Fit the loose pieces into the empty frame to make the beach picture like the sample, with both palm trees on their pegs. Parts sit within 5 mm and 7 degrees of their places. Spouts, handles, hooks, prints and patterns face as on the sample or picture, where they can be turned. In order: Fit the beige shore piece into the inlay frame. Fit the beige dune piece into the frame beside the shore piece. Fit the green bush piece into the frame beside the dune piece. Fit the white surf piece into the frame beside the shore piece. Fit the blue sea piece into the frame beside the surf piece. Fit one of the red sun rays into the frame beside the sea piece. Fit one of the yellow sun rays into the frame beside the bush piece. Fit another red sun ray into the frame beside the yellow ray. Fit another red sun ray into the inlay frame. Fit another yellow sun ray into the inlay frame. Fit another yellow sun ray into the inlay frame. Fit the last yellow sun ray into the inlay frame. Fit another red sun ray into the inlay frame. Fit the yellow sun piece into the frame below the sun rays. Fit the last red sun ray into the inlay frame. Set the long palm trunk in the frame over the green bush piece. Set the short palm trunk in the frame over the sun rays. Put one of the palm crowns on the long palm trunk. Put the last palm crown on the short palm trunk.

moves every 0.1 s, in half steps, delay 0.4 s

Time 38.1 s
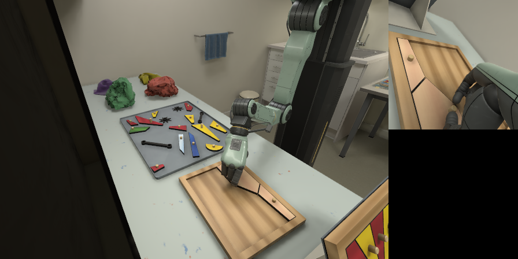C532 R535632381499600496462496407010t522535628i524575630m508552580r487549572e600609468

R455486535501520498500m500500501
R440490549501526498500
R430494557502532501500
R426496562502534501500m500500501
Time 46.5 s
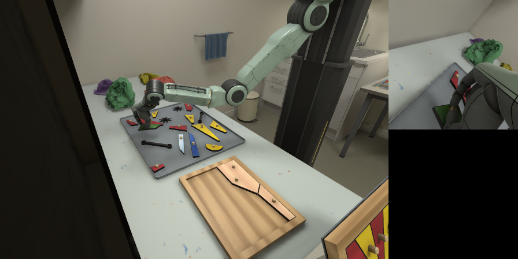C532 R435624465497600509435492576001t522539628i526564631m508554576r487551567e542581461

R500522500
R500514500
R500508500
R500506500
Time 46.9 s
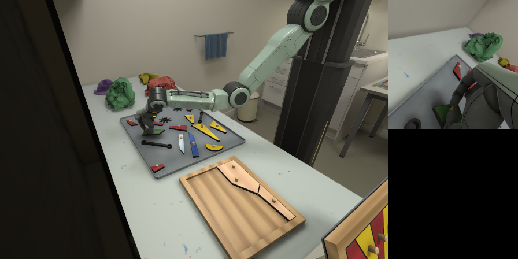C532 R438631463498600509437492577001t522539628i526564631m508554576r487551567e544583460

R500506500
R500504500
hold
R500502500500502500500
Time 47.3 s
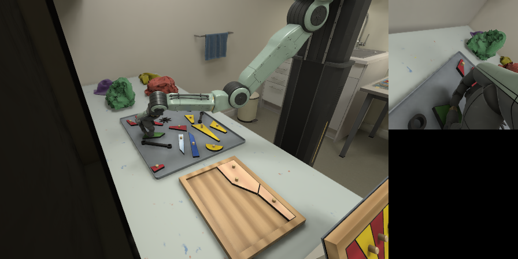C532 R438635463498600509437492577001t522539628i526564631m508554576r487551567e544583460

hold
hold
R500498500t502506498i501493496
Rt501502500i500498499
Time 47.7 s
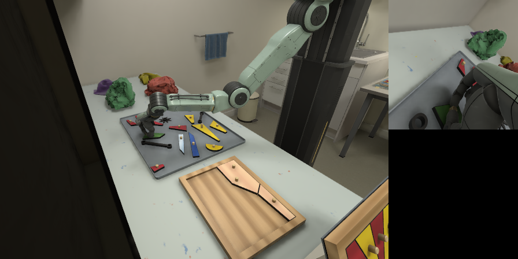C532 R438636463498600509437492577001t522539628i526564631m508554576r487551567e544583461

R500498500t500499500i500501500
hold
Ri500501500
Rt500499500
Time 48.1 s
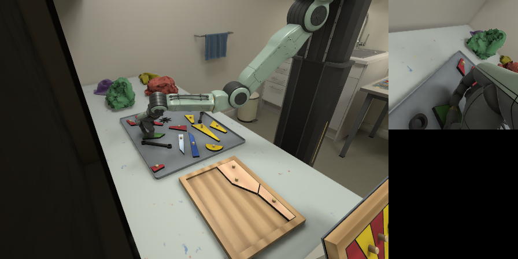C532 R438636463498600509438492578001t522539628i526564631m508554576r487551567e544583460

R500498500t500497500i500503500
R500488500t500492501i499509499m500499504r500499503
R500478500t500494500i498511499m500500507r500497507
R500470500t500498500i498507500m500500507r500498509
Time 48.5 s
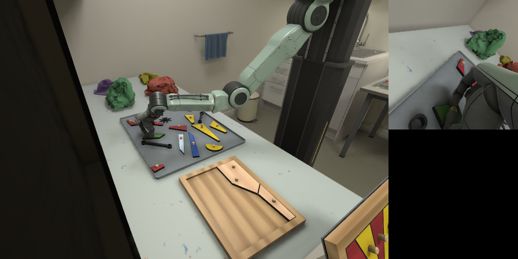C532 R438636463498600509438492578004t522538628i526566631m508554576r487551567e544583460

R500464500500498500500t500503500m499500507r500498507
R500468500500494500500t500504500m499499506r500500505
R502478501500488500500t500504500m500499505r500500503
R500486500498478499500
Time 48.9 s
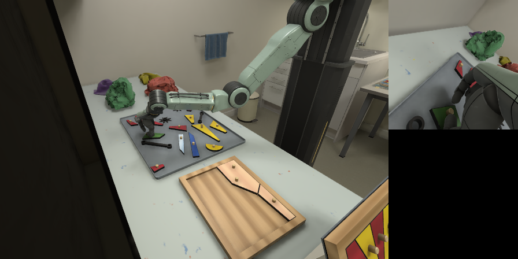C532 R438632463498600509438492578015t522531629i525576630m508554581r487549572e544583460

R500492500498468499500r500500501
R500498500497460501500
R500500500496454500500
R500500500494450498500
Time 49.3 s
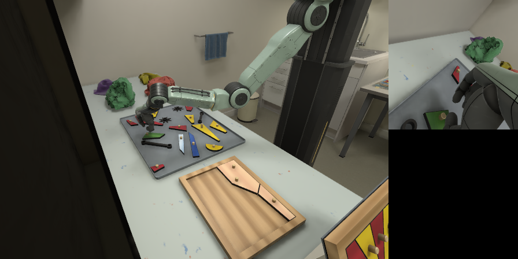C532 R438626463498600509432492573011t522535629i524577631m508553589r487548579e545584461

R500500500496446498500
R500500500496444498500
R500500500494444498500
R498500499494444498500
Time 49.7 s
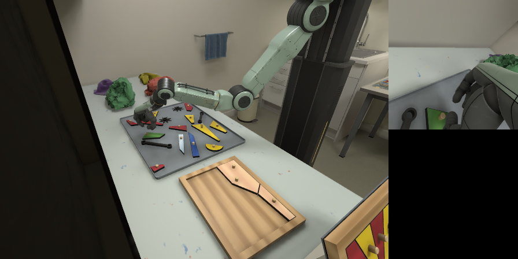C532 R438625463496600505412494547010t522536629i524577631m508553589r487548579e550589466

R498500499496446498500
R498500499498448499500
R499500497498450499500
R501502498498456499500
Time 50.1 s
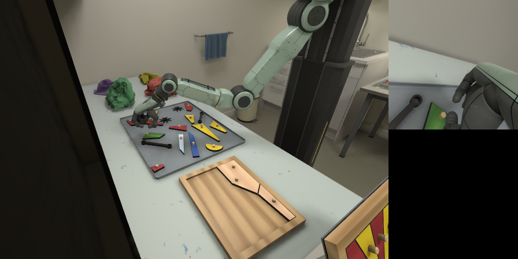C532 R438625463496600501400496506010t522536629i524577631m508553589r487548579e553592472

R500504500498464499500
R500506500498474499500
R500508500500482500500
R500508500500488500500
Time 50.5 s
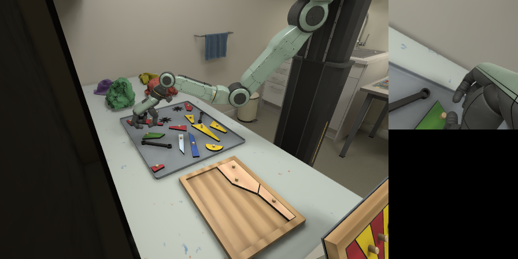C532 R438626462497600499406497467010t522536629i524577631m508553589r487548579e550590478

R500508500500494500500
hold
hold
hold
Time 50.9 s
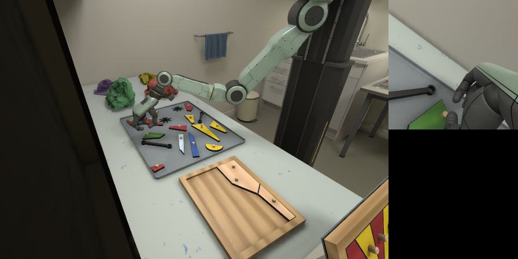C532 R438627462497600499413497450010t522536629i524577631m508553589r487548579e548588481

R498510499
R498522499500502500500
R498526499
R498526499500502500500
R500522500
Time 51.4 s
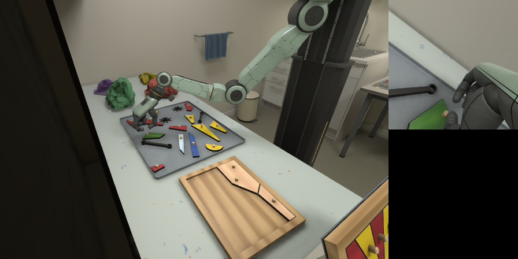C532 R438628462497600499414497449010t522536629i524577631m508553589r487548579e547588481

R500516500
R500510500
hold
hold
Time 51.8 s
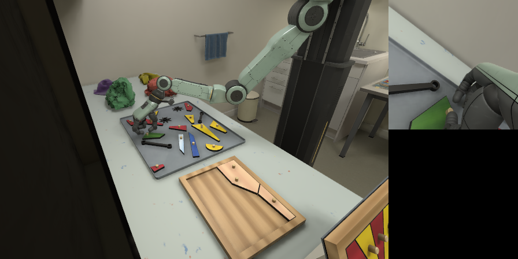C532 R437633462497600499414497450010t522536629i524577631m508553589r487548579e547588481

R500502500i499500500
hold
hold
Rt500502500i500497500
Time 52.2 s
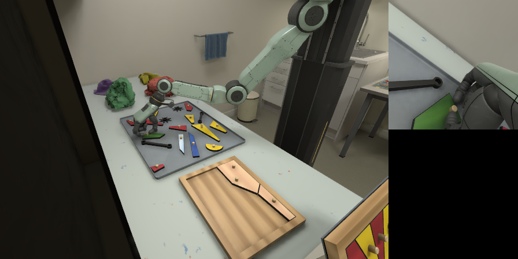C532 R437636462497600499413497450010t522536629i524576630m508553589r487548579e548588481

Rt500504500i501495500
hold
Rt500503500i501495500
Rt500497500i500495500
Ri500495500
Ri500495500
Ri500496500
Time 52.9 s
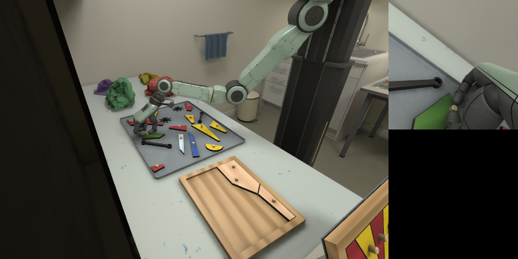C532 R437636462497600499413497450004t522539629i524572630m508553589r487548579e548588481

Ri500498500
Rt500503499i500498499m500500499r500500499
Rt501507497i501496497m500500496r500500497
Rt501509497i501494496r500500496
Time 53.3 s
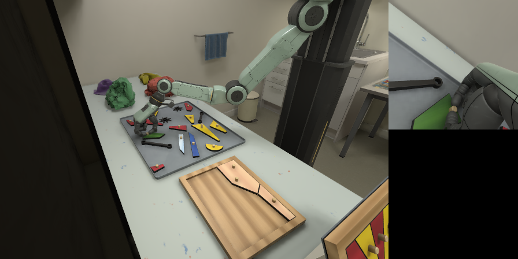C532 R437636462497600499413497450004t522536628i525566630m508553589r487548579e548588481

R500498500m500500496
R500494500t501508497i502492496m500500496r500500497
R500486500t501509497m500500496r500500497
R501480498m500500496r500500497
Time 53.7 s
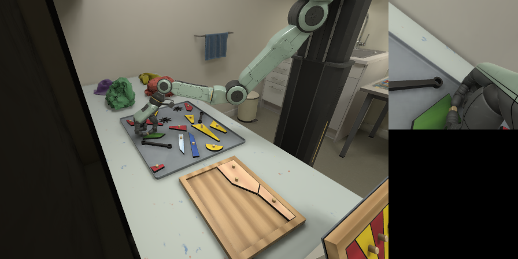C532 R437636462497600499413497450002t522538628i525565630m508553587r487548577e548588481

R501472498m500500496r500501497
R500466500t501505498i500494497r500501497
R500468500t500503499i499496498m500500497r500501497
R500472500m500501497r500501497
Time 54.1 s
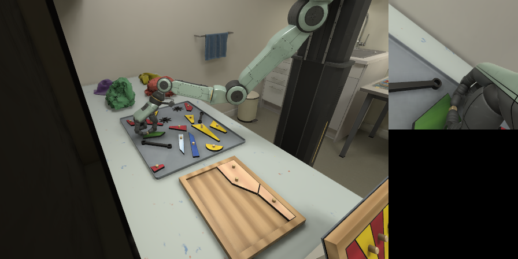C532 R437634462497600499413497450000t522539628i526565630m508553582r487549573e548588481

R500478500m500501498r500501498
R498484499t501504499r500502499
R500492500
hold
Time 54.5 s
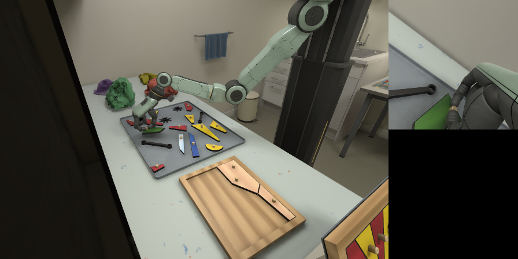C532 R437627462497600499413497450001t522539628i525565630m508553578r487550570e547588481

hold
R514498487498506499500
R531496472498512499500
R549494456500516500500
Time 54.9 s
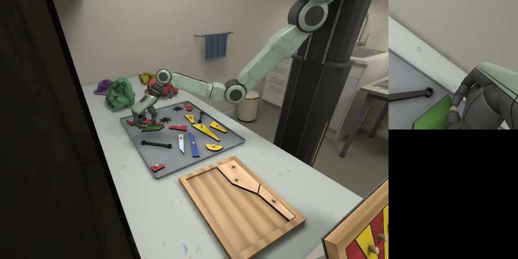C532 R437624462497600499413497450002t522538628i525565630m508554576r487552568e546587481

R563492444500522500500t501505498i501495498
R573492435499526497500t501506498i501494497
R577492431499526497500t501507498i501493497
R580494430499528497500t501508497i501493496r500500499
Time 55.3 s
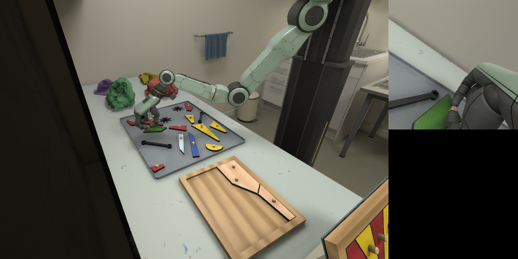C532 R442624458497600498410497456002t522538629i525565630m508554576r487552568e550590479

R581496428499528497500t501509497i502492496
R581498428499528497500t501509496i502491495
R580498430499528497500
R581500428498528499500
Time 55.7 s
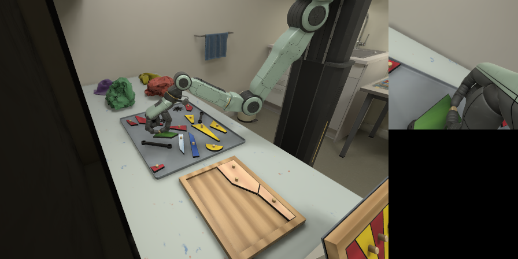C532 R458622443497600498404497474002t522539629i525565631m508554576r487552568e564598472

R579502427498526499500
R579502427499526497500
R578502429499528497500
R581506428501528498500
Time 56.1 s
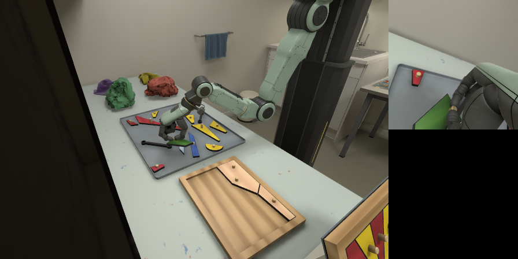C532 R476621427497600497400497496001t522539628i526564631m508554576r487552567e577603466

R580506430501528498500
R574506434499526497500
R563508440499522497500
R550510454502516496500
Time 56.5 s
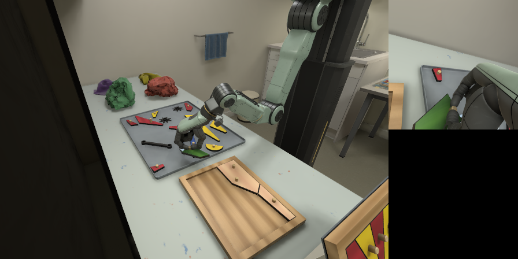C532 R494622412496600496402497518001t522539628i526564631m508554576r487552567e586605461

R536510465502512496500
R523516477501508498500
R512520488
R506520496t502507497i501492495m500500499
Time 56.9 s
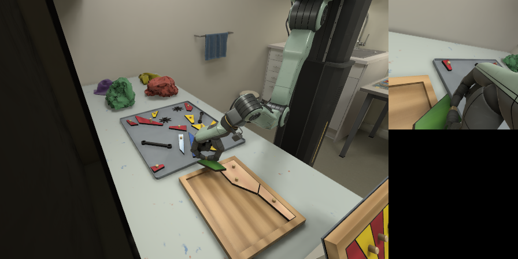C532 R510623398496600497407497536001t522539628i526564631m508554576r487552567e590605454

R503518499498500499500t501504499i500495497
R500514500t501503499i500496498
R498508499m500500501r500500501
hold
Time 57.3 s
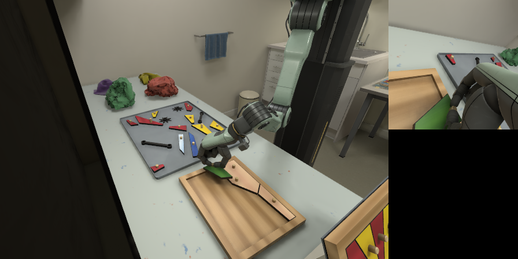C532 R514627394496600498409497540001t522539628i526564631m508554576r487552567e591604451

R500500500
hold
hold
R500502500499500502500
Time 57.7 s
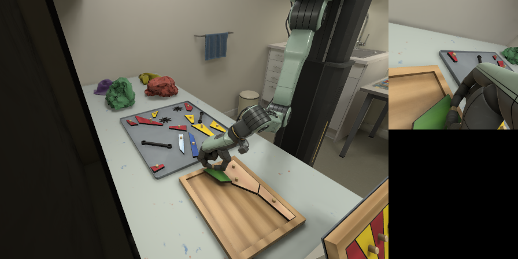C532 R514630393496600497409498541002t522538629i525565631m508554576r487552568e592605452

R501506503496498505500
R503510503495496507500
R501510503
R500508500
R500508500
R501508503
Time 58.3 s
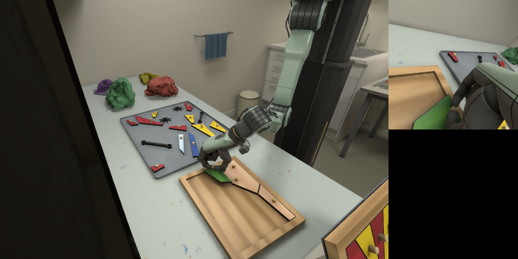C532 R514631394494600495408496540002t522538629i525565631m508554576r487552568e593605453

R501506507
R501504507
R502504505
hold
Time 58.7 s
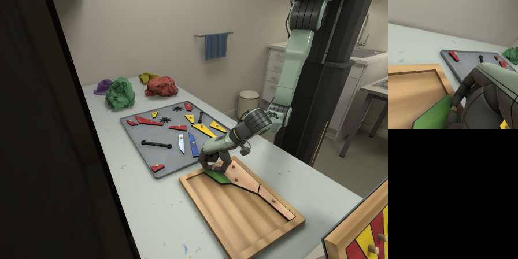C532 R514633394493600495408496539002t522538629i525565631m508554576r487552568e595606455

hold
R500500500t501503499i501497498
R500498500t500501500i500499500
Rt500499500i500501500
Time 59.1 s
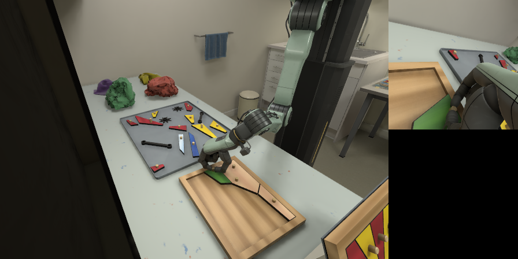C532 R515634395493600495408496539002t523538629i525565631m508554576r487552568e595606457

R500498500
Rt500499500
Rt500499500i500501500
R500498500t500497500i499503500
R500492500t500494499i499510499m500499504r500499503
R500484500t500496499i499510499m500499508r500497507
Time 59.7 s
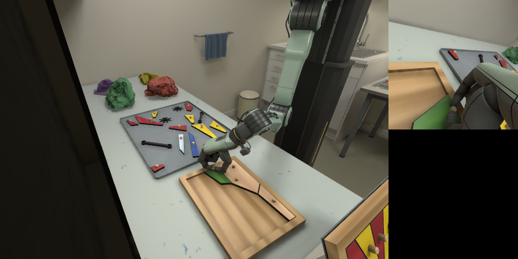C532 R515633395493600495408496539004t523537629i525566631m508554576r487552568e595606456

R500476500t500499500m500498509r500497508
R499470502t500502500m500500507r500498507
R491472516500506500500t500503500m500500505r500500505
R481476533501510498500t500503500r500500503
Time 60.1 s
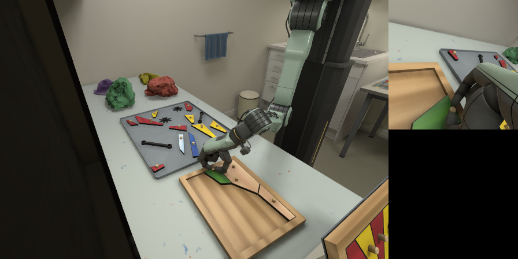C532 R515633395493600495408496539009t523534629i524570631m508553577r487551569e595606456

R469480552503516497500m499500502
R458486569505522498500t500502500
R450490581505526498500
R449494589504528495500m500500501
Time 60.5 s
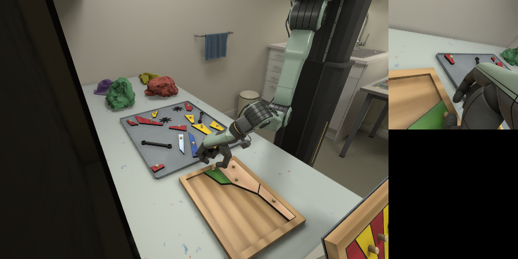C532 R514627396493600495409496541012t522533628i524577630m508552587r487548578e594606455

R448496591504528495500
R446498592505528498500
R446502592505530498500
R447506593503530499500
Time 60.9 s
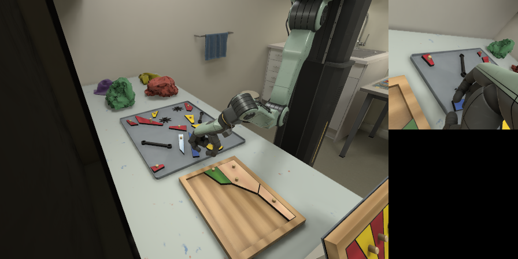C532 R505623411494600498416496554010t523536629i524577630m508552589r487548579e589605456

R451510584502526501500
R457512575502522501500
R466512559502518501500
R475512544502514501500
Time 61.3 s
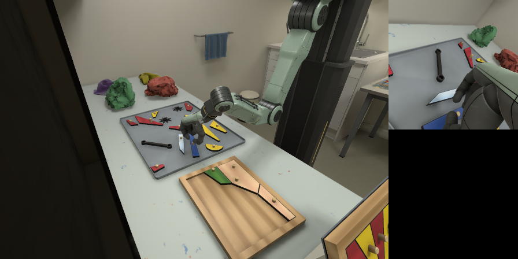C532 R494623432498600501430497572009t523536628i524577630m508552590r487548579e582604458

R485512526502510501500
R492510514
R495506507
hold
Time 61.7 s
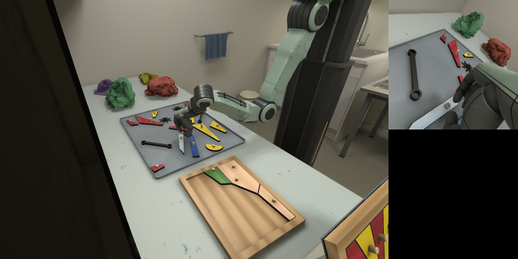C532 R484626449499600502444498583009t523536628i524577630m508552590r487548579e576602461

hold
hold
R501510498
R502522501500502500500
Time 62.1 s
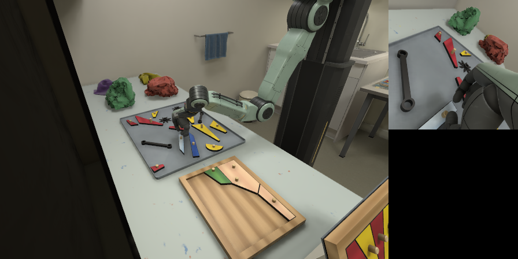C532 R482628453499600503447497585009t523536628i524577630m508552590r487548579e575602462

R502528501
R500526500
R500522500
R500516500
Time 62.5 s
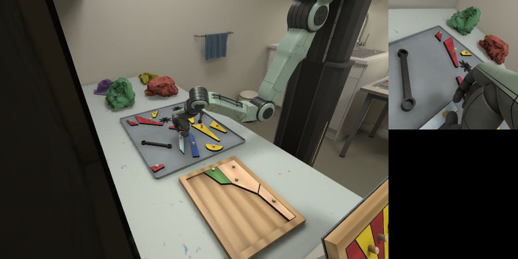C532 R482629453499600503448497585009t523536628i524577630m508552590r487548579e575602462

R500510500
R500506500
hold
hold
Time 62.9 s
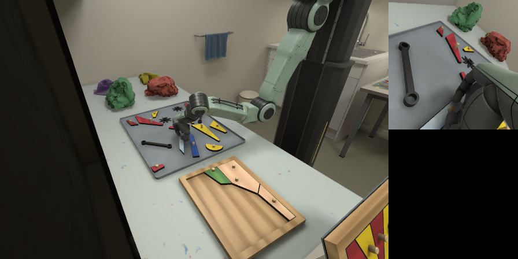C532 R482635453499600503448497585009t523536628i524577630m508552590r487548579e577603463

Ri500499500
Rt499504500i500495500
hold
Rt500503500i501495500
Rt500502500i500495500
hold
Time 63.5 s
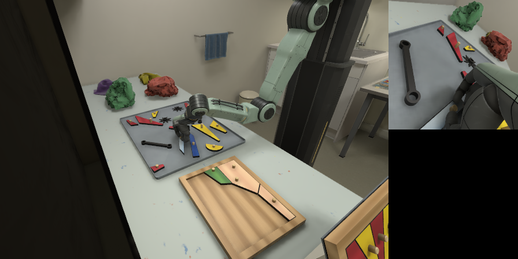C532 R482636453499600503448497585009t523536628i524577630m508552590r487548579e577603463

Rt500497500i500495500
Ri500495500
Rt500501499i500499499
Rt501506498i501498498m500500497r500500498
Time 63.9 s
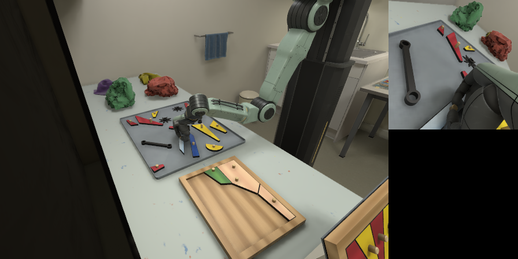C532 R482636453499600503448497585002t522540629i524570630m508552590r487548579e577603463

Rt501510497i501495497m500500496r500500496
Ri501494497
Rt501508497i501492496m500500496r500500496
R500496500m500500496r500500497
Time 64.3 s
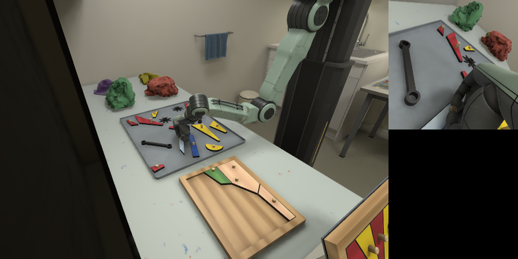C532 R482636453499600503448497585002t522538628i525567630m508552590r487548579e577603463

R500492500m500500496r500500497
R500484500m500500496r500501497
R500476500m500500496r500501497
R500470500
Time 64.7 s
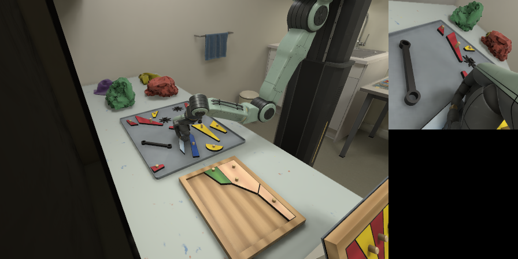C532 R482636453499600503448497585000t522541628i525567630m508552584r487548574e577603463

R500466500m500500497r500501497
R498468499
R500476500m500501498r500501498
R500484500
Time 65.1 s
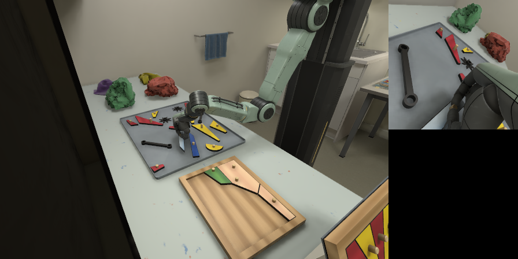C532 R482632453499600503448497585000t522542628i525567630m508552579r487549571e576603463

R500488500m500501499r500501499
hold
hold
hold
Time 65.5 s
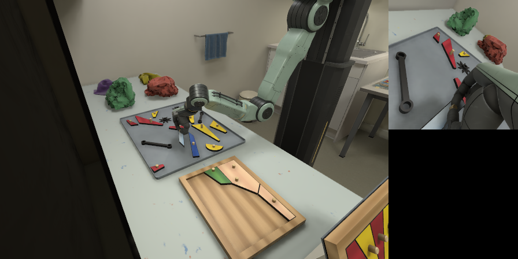C532 R482626453499600503448497585000t522542628i525567630m508553577r487551568e574602462

R506500492500492500500
R512498483500484500500
R519496476499476502500
R526496465499468502500
R531496457500458500500
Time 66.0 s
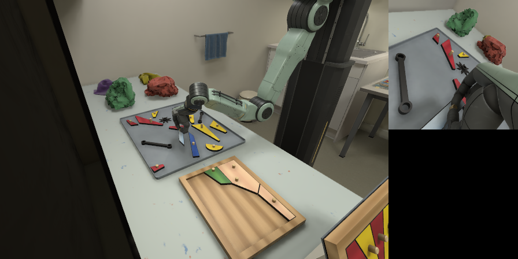C532 R482625453499600503448497585000t522542628i525567630m508554576r487551567e574601462

R536496450500450500500
R541496446500446500500
R543496440500442500500
R545496441497440501500
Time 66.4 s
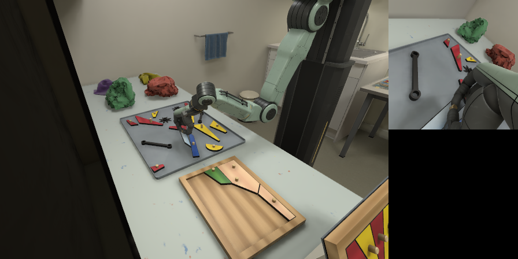C532 R486624448497600502433496575000t522542628i525567630m508554576r487551567e580604463

R545496441497442501500
R543496440498442499500
R543496440498440499500
R543498440498440499500
